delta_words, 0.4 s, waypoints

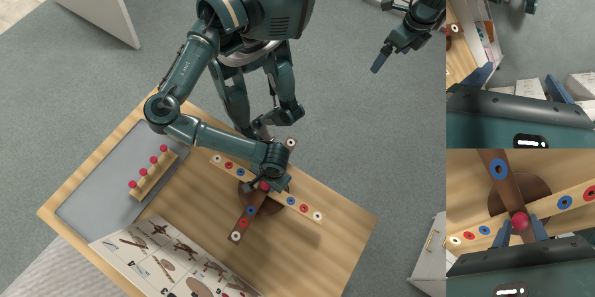R 119 877 266, 1 100 0, -76 1 64, 41. L 459 653 562, 0 100 0, 83 0 56, 110. Base. Camera 965, -2 91 40, 100 2 0

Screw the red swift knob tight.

R left 2 ccw 49 L right 0 B500500500
